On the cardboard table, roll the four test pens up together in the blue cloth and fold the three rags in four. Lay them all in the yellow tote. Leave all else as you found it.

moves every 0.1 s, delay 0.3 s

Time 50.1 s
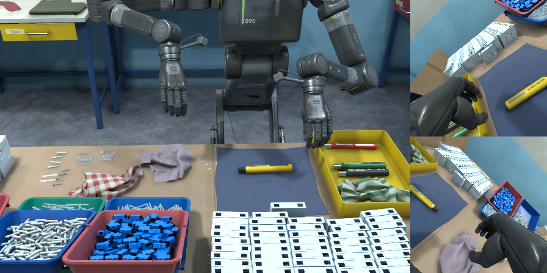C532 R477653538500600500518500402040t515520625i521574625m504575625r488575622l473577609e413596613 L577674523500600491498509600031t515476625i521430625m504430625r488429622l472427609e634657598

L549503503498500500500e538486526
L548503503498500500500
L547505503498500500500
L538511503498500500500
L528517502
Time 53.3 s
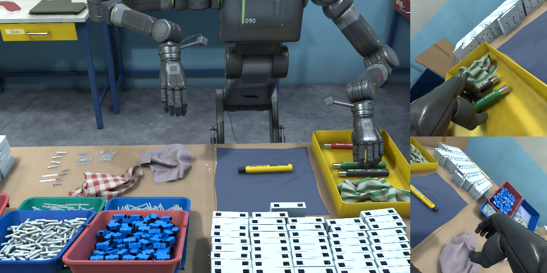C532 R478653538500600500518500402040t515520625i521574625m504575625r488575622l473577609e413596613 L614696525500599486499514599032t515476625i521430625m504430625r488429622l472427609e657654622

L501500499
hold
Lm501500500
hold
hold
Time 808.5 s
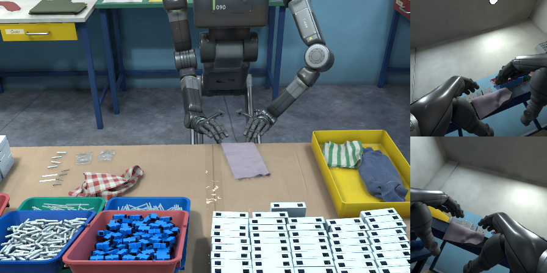C532 R512705570546538420501409458090t515494624i521599626m504599625r487600622l472600605e476675685 L532705570458538417499591542090t515506625i521401625m504401625r488400621l472400605e602652629

R502493481500498499500e489503482 L496499479500503501500
R501491476e487502477 L497498474
R501492477t500502500i500498500m500498500r500498500e489501479 L499497478t500498500i500502500m500502500r500502500
R500492483t500504501i500499500m500499500l500499501e492500485 L501494484t500496501i500503501m500501500l500501501
R500493490t500502500m500498500l501500500e494500490 L500492492t500499500i500503500m500502500r500502500l500499500
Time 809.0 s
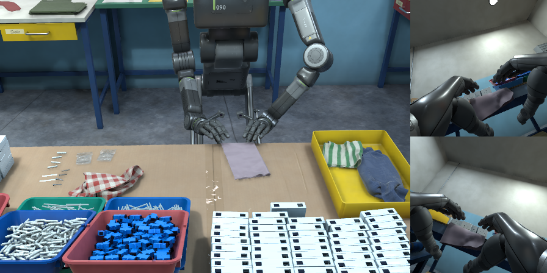C532 R513703564547537420501409458090t515494624i521599626m504599625r487600622l472600605e473676679 L531705564455537419499591542090t515506625i521401625m504401625r488400621l472400605e599651627

R500494497m500499500r500497500l501497502 L500490498i500501500m499500500r500506500l500504502
R500494500t500505500i500498500m500498500r500495500l500496502 L500490502t500496500i500503500m500501500l500505502
R500496504t500503500i500496500m500495500r500496500l500497501 L500492506500501500500t500497500i500503500m500505500l500503501
R500497506t500504500m500495500r500495500l500498501 L500495509t500497500i500504500r500504500l500502501
R500497507t500503500i500497500m500495500l500497501 L500496510500500500500t500498500i500504500m500505500r500503500l500503501
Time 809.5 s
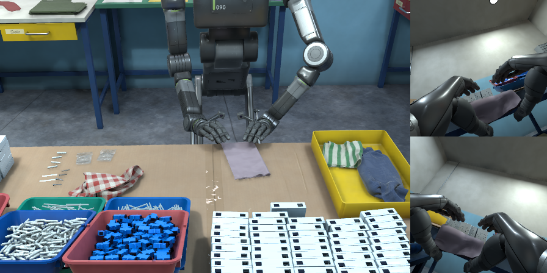C532 R513700559547538420501409458084t515498625i521597626m504597625r488595622l472596606e470676675 L531702559455538419499591542085t515503625i521404626m504402625r488406621l472404607e600649625

R500496507t500503500i500497500m500495500r500495500l500496501 L499496511i500504500m500505500r500504500l501505502
R500495506t500503500i500497500m500495500 L499495510t500498500i500504500m500505500r500503500
R499494506t500503500i501497500m500495500r500495500l500496501 L499494510t500495500i500504500m500505500r500505500l500505501
R499493506t500503500i501497500m500496500 L500493509i500499500m500501500
R500494507t500503500i500496500m500495500r500495500l500496500 L500493508t500498500i500502500m500501500r500505500l500504500
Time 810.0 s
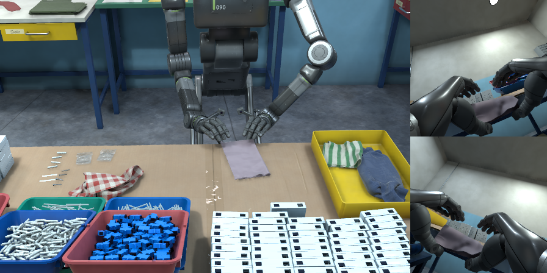C532 R513698562547538420501409458071t515504625i521591626m504588625r488588622l473589609e470676678 L531699565455538419499591542072t515498625i521412626m504411625r488412621l473410609e603648626

R500494506t500503500i500496500l500497500 L500493506t500501500m500502500r500502500
R500495505t500503500i500496500m500495500r500495500l500496500 L499493506t500496500i500504500m500505500r500504500l500504500
R499496504t500503500i500496500r500497500l500497500 L499494505t500491500i500504500m500505500
R499497503t500506500i500496500m500495500r500496500l500495500 L500496504i500504500m500505500r500505500l500505500
R499499502t500503500i500496500m500497500r500497500 L500499503t500492500i500505500m500505500l500503500
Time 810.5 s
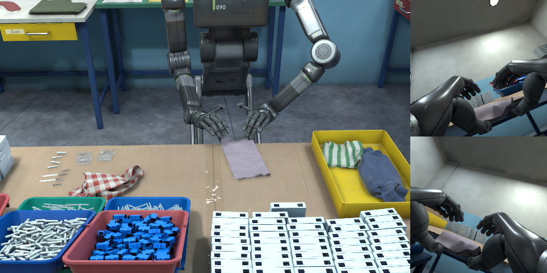C532 R513696565547538420501409458060t515508625i521585626m504581625r488581622l473584609e469676682 L531696569455538419499591542064t515493625i521415626m504416625r488418621l473416609e607647626

Rt500504500i500495500 L500500503t500498500i500505500m500505500
R500500501t500504500i500495500 Lt500497500i500505500
Lt500497499i500502500r500505500l500504500
Rm500498500r500496500l500496500 Lt500499500i500501500r500501500l500501500
Rt500507499i500496499m500496499r500493500l500493500 Ll500499500
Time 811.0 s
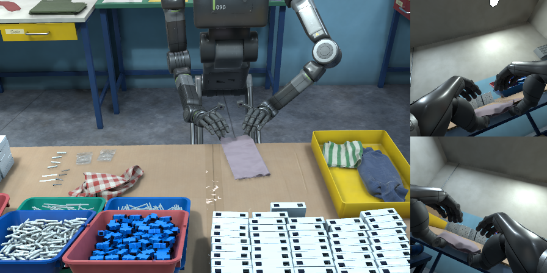C532 R513695566547538420501409458049t515514625i521578626m504578625r488578622l473580609e469676683 L531695570455538419499591542048t515485625i521422626m504422625r488422621l472420609e608647627

Rt500501500i500500499m499500500r500501500l500501500 L499500500t500501500
Ri500501500m500502500
Rr500504500
hold
hold
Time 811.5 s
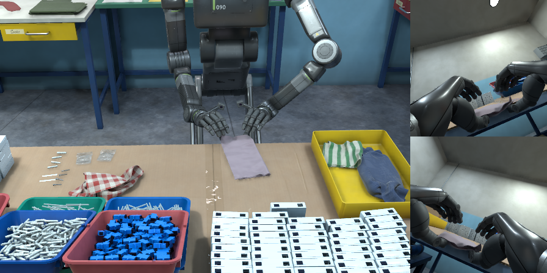C532 R513695566547538420501409458044t515517625i521577625m504576625r488577622l472578609e469676684 L531695570455538419499591542047t515484625i521422626m504423625r488423621l472420609e607647627

R499501500t500502500r500497500l500497500 L500501500t500498500i500501500r500504500l500504500
R499502501500499500500t500506499i500497500m500499500r500495500l500495500 L500502500t500494499i500503499m500502499r500506500l500506500
R500503501t500503500i500498500m500498500r500498500l500498500 L500502501t500497500i500503500m500503500r500502500l500502500
R500502501t500505500i500495500m500495500r500495500l500495500 L499502501t500495500i500505500m500505500r500505500l500505500
R500502501t500504500i500495500m500495500r500495500 L499502501m500504500
R499502502t500504500i500495500m500495500r500495500l500495500 L500502501t500496500i500505500m500505500r500505500l500505500
R499502502t500504500i500495500m500495500r500496500l500496500 L500502502t500496500i500505500m500505500r500504500l500504500
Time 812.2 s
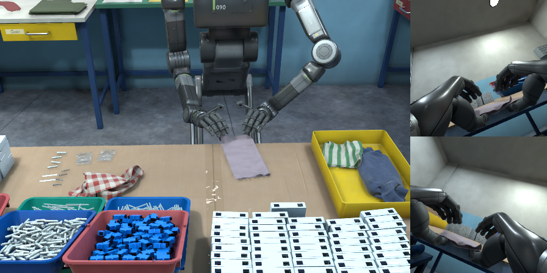C532 R513697566548538421501409458041t515520624i521575625m504576625r488574622l472576609e468676683 L531696570455537419499591542041t515480624i521425625m504425625r488427621l472424609e607648627

R500502502t499504500i500495500m500495500r500495500l500495500 L500502502t500496500i500505500m500505500r500505500l500505500
R500502501t499504500i500495500m500495500r500495500l500495500 L499502502t500496500i500505500m500505500l500505500
R500502501t500505500i500495500m500495500r500494500l500495500 L500502501t500495500i500505500m500505500r500505500l500505500
R499502501t500505500i500495500m500495500l500496500 L500502501t500495500i500505500m500505500l500504500
R500502502t500505500i500495500m500495500r500495500l500495500 L500502501t500495500i500505500m500505500r500505500l501505500
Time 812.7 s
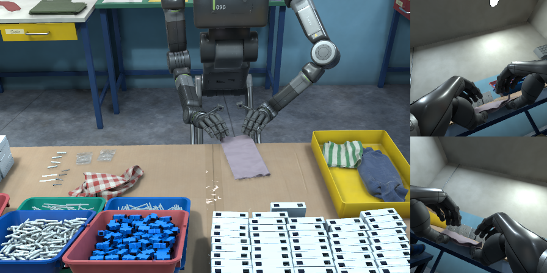C532 R513698567548538421501409458026t515526625i521567625m504568625r488566622l472568609e469676684 L531698571455537419499591542027t515475624i521433625m504433625r488434621l472432609e606649628

R500502502t500505500i500494500m500495500 L499502502t500495500i500505500m500505500
R500502502t500505500i500494500m500495500r500495500l501495500 L499502502t499495500i500505500m500505500r500505500l500505500
Rt500505500i500494500m500495500r500494500l501495500 Lt499495500i500505500m500505500r500505500l500505500
R499501501t500505500i500494500m500495500r500494500l500495500 L500500501t500495500i500506500m500505500r500505500l500505500
Rt500505500i500494500m500495500r500494500l500495500 L500500500t500495500i500506500m500505500r500505500l500505500
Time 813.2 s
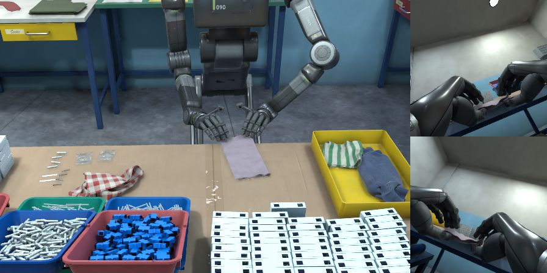C532 R513699568548538421501409458009t515535625i521558626m504559625r488558622l472561609e469676684 L531699572455538419499591542011t515467625i521441626m504441625r488441622l473440609e606649628

R500500500t500505500i500494499m500495500r500494500l500495500 Lt500495500i500506500m500505500r500505500l500505500
Rt500506500i500493498m500495500r500494500l500495500 L499499500t500495500i500506499m500505500r500505500l500505500
Rt500508499m500494499l500495500 Lt500493499i500506498m500506499r500505500l500505500
Rt500503499i499496499m500493499 Lt500492499m500505499
Rt501511496i499493498m500497498 Lt501491497i499506498m500502498
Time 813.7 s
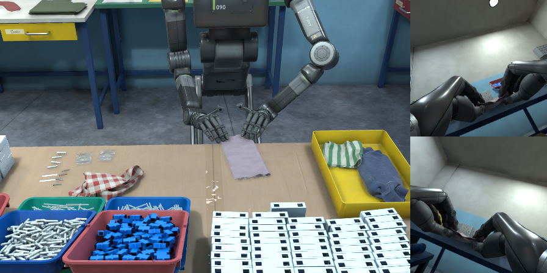C532 R513700568548538421501409458000t515538626i522552626m504553626r488549622l472552609e469676684 L531699572455538419499591542000t515462625i521448626m504448626r488449622l472448609e606650629

Rt502519493i498489496m500495497 Lt502485495i499509497m500504498
Rt502524491i499487495m500495496 Lt502478491i498513495m501506496
Lm501506497
hold
hold
